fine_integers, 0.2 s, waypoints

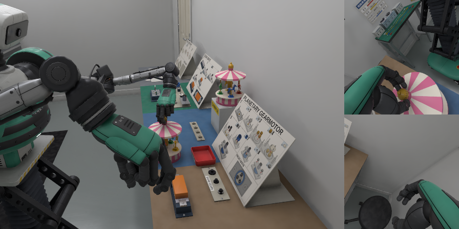R 498 -400 1210, -1 -1 -100, 98 -18 -1, 34, tips 15 22 124, 24 72 126, 6 71 125, -10 40 66, -21 39 60. L 495 283 994, 1 0 -100, 30 95 0, 24, tips 15 -28 124, 24 -67 125, 6 -67 124, -10 -41 58, -22 -40 53. Base. Camera 561 -768 1512, -3 90 -43, 100 1 -4
49786,-40047,120988,24101,20143,-135,3413,1500,2225,12412,2422,7163,12569,575,7113,12516,-996,4028,6588,-2098,3914,5984,49519,28319,99413,4717,30988,-20,2364,1492,-2812,12428,2404,-6700,12539,626,-6653,12442,-984,-4067,5764,-2176,-3976,5250,0,0,0

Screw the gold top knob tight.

49793,-40081,120968,24104,20145,-132,3418,1514,2231,12413,2419,7168,12567,573,7117,12513,-1008,4035,6549,-2061,3911,5985,49532,28291,99380,2681,31231,-13,2432,1517,-2881,12417,2405,-6732,12541,624,-6676,12442,-997,-4071,5771,-2135,-3996,5270,7,-4,0
